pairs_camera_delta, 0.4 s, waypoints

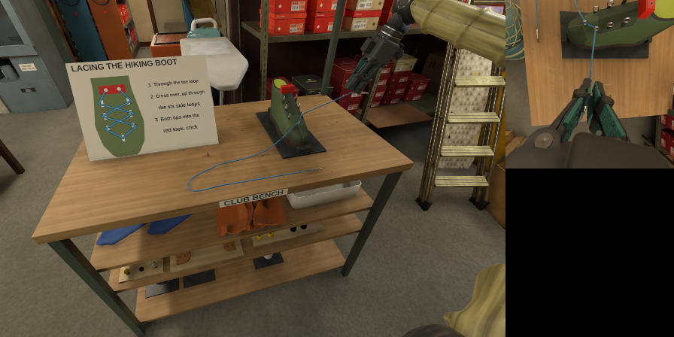R 332 -269 762, -36 69 63, 5 -66 75, 5. Camera 470, 0 -77 -63

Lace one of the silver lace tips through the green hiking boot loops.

position x=+31 y=-67 z=-68 rotation rx=+1.8 ry=+10.6 rz=+13.9 grip=-5
